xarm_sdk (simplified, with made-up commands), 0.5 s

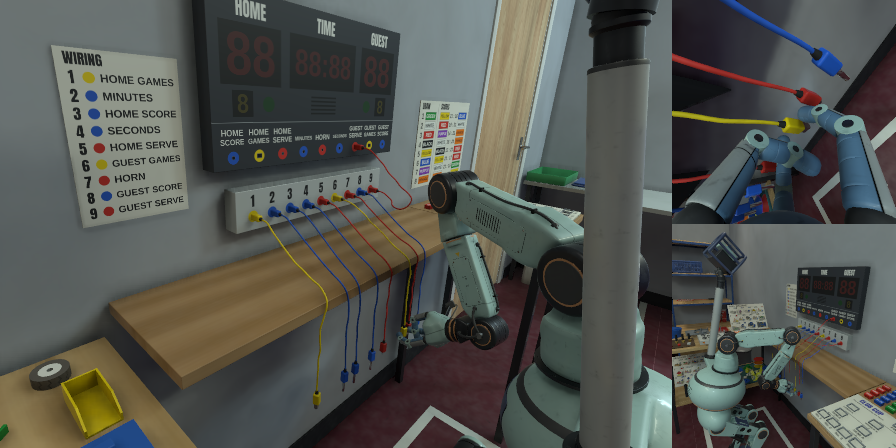R 363 -132 643, 91 -5 -42, -41 8 -91, 39, tips 0 29 102, 23 13 147, -23 13 146. Base. Camera -92 719 1262, 62 -72 -32, -74 -67 5
arm.set_servo_cartesian([362.9, -132.5, 643.0, -114.8, 3.0, -94.7])
arm.set_gripper_position(231)
arm.move_thumb(0.0, 28.6, 102.3)
arm.move_index(23.2, 13.2, 146.6)
arm.move_middle(-23.4, 12.8, 146.4)
base.move(0.0, 0.0, 0.0)

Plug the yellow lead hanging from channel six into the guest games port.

arm.set_servo_cartesian([363.3, -132.7, 643.3, -114.8, 3.0, -94.8])
arm.set_gripper_position(138)
arm.move_thumb(0.0, 28.4, 102.0)
arm.move_index(12.0, 7.6, 144.8)
arm.move_middle(-12.2, 7.1, 144.5)
